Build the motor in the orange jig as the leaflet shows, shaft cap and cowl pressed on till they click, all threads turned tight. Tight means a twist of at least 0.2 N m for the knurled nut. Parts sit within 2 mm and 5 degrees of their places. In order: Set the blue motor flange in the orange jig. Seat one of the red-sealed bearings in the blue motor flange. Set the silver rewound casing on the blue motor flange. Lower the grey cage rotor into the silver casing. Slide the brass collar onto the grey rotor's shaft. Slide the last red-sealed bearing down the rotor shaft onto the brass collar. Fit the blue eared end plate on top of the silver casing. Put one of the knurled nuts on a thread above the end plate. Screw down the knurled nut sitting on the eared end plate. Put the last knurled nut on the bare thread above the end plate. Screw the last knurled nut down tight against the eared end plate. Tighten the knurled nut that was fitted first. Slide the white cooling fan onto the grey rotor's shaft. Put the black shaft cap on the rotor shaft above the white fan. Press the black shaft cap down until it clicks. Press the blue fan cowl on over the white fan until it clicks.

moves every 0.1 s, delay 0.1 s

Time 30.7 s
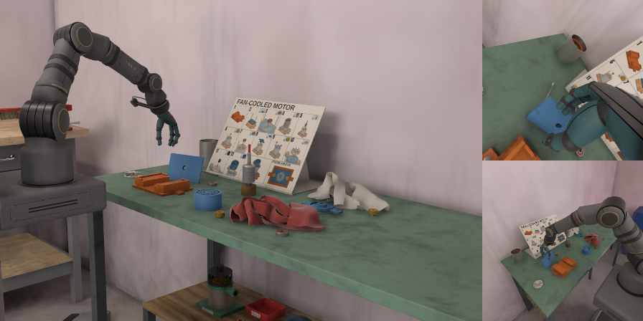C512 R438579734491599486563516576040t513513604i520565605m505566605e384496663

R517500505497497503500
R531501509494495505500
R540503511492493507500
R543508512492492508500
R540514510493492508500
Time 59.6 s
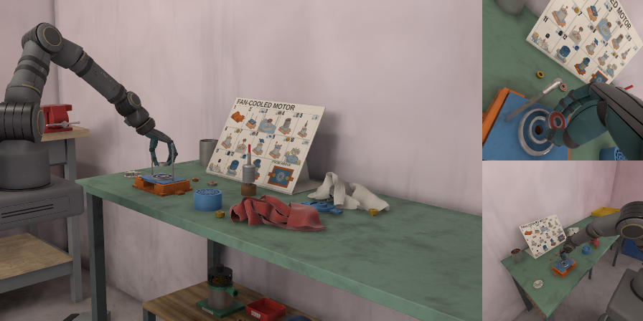C512 R438592706500600499595500531026t513520604i520558605m505559605e365498656

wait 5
R501499499
hold
hold
R500503499501500500500
R499506499
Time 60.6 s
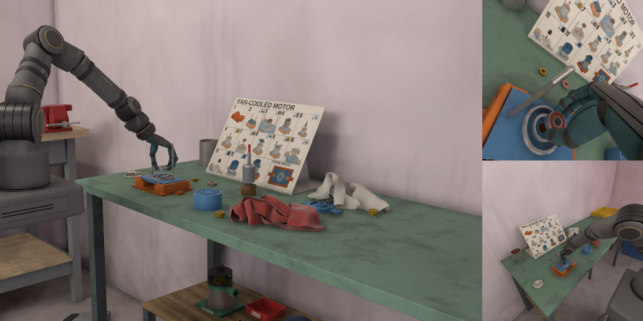C512 R438594706500600499595500531026t513520604i520558605m505559605e365499657

R499510499501500501500
R500511499
R501510499
R501508500
hold
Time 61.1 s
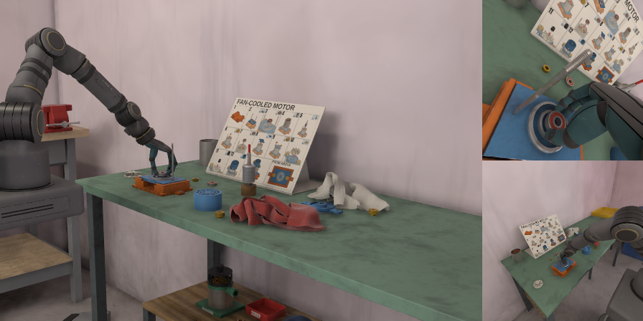C512 R438598705499600500595501531026t513520604i520558605m505559605e366501658

hold
hold
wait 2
Rt500505499i500498500m500498500
Rt501500500i500499500m500499500
Rt500499500i500501500m500501500
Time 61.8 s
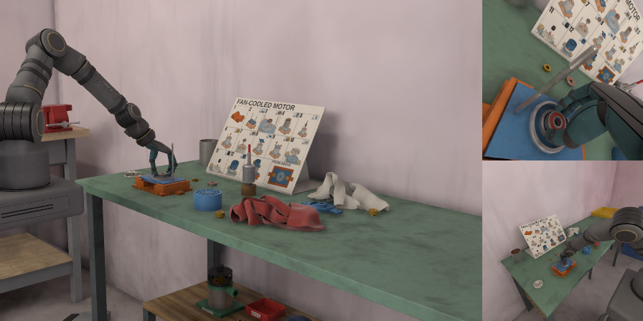C512 R438599706499600500595500531026t513519605i520558605m505559605e366501659

Rt500499500i500502500m500502500
Rt500499500i500503500m500503500
Rt500498500i500504500m500504500
Rt500495500i500506500m500507500
Rm500508500
